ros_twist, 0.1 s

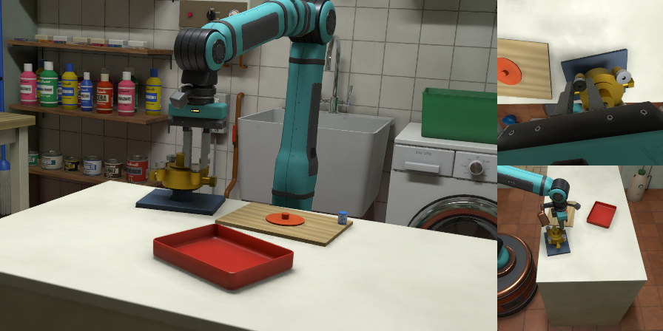R 548 37 104, -1 0 -100, 42 -91 0, 23. Camera 1495 763 351, -83 -52 -21, -54 84 6

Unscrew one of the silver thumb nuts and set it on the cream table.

twist: {linear: {x: 0.000, y: 0.000, z: 0.000}, angular: {x: 0.00, y: 0.00, z: 2.03}}
gripper: {position: 0.000}
